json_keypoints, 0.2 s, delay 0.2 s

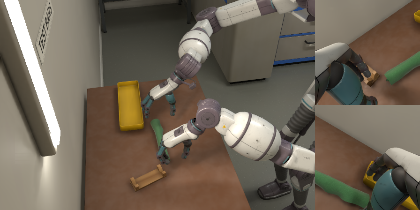R 755 -135 905, 10 6 -99, 98 -17 9, 92, tips 22 1 154, 29 115 155, 6 111 154. L 778 126 907, -1 0 -100, -99 16 1, 48, tips 21 -24 153, 30 -92 154, 6 -93 155. Base. Camera 1069 928 1897, -21 -73 -65, -95 31 -4
{"right": {"points": [743.2, -142.1, 1024.4, 700.6, -125.6, 900.1, 810.4, -144.3, 910.4], "thumb": [21.7, 0.6, 153.9], "index": [29.5, 114.8, 154.7], "middle": [5.9, 111.0, 154.4]}, "left": {"points": [779.1, 126.0, 1026.7, 744.7, 131.8, 907.0, 811.6, 120.8, 906.4], "thumb": [21.2, -24.3, 153.3], "index": [29.9, -92.3, 154.5], "middle": [5.9, -92.7, 154.6]}, "base": [0.0, 0.0, 0.000]}

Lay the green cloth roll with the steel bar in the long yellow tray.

{"right": {"points": [761.9, -164.7, 1026.3, 709.6, -155.5, 906.2, 815.0, -172.9, 906.5], "thumb": [20.9, -10.4, 153.1], "index": [29.4, 97.9, 154.7], "middle": [6.0, 93.6, 154.5]}, "left": {"points": [803.4, 76.5, 1025.3, 769.7, 82.4, 905.4, 836.6, 71.3, 905.2], "thumb": [21.3, -23.8, 153.3], "index": [30.0, -91.8, 154.5], "middle": [5.8, -92.3, 154.6]}, "base": [0.0, 0.0, 0.001]}
